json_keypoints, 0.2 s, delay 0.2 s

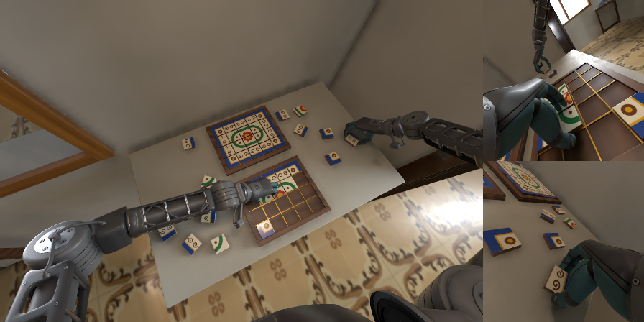R 446 -617 17, 1 0 -100, 90 44 1, 48, tips 15 15 124, 24 77 126, 7 77 126, -10 40 66. L 336 -150 34, 0 -18 -98, -10 98 -18, 57, tips 15 -11 125, 24 -83 126, 7 -83 126, -10 -41 60. Base. Head -19 67. Camera 215 -19 732, 37 -13 -92, -33 -95 0
{"right": {"points": [444.3, -617.9, 137.0, 415.8, -632.3, 16.5, 476.4, -602.5, 17.5], "thumb": [15.0, 14.7, 124.5], "index": [23.8, 77.2, 125.7], "middle": [6.5, 77.3, 125.8], "ring": [-9.8, 40.3, 65.8]}, "left": {"points": [335.8, -128.3, 152.3, 332.4, -112.2, 27.2, 340.1, -188.0, 41.3], "thumb": [14.5, -10.6, 124.5], "index": [24.1, -83.1, 125.6], "middle": [6.5, -83.0, 125.5], "ring": [-10.1, -41.0, 59.5]}, "base": [0.0, 0.0, 0.000], "head": [-0.333, 1.169]}

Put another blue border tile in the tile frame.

{"right": {"points": [444.2, -617.9, 140.9, 422.7, -628.8, 20.5, 469.2, -606.0, 21.3], "thumb": [15.1, 23.1, 123.4], "index": [23.8, 73.3, 124.5], "middle": [6.5, 74.2, 124.8], "ring": [-9.8, 40.3, 61.5]}, "left": {"points": [335.9, -127.7, 156.7, 332.4, -111.2, 31.6, 340.2, -187.9, 45.9], "thumb": [14.6, -9.8, 124.5], "index": [24.1, -83.6, 125.6], "middle": [6.5, -83.5, 125.6], "ring": [-10.1, -40.1, 65.0]}}
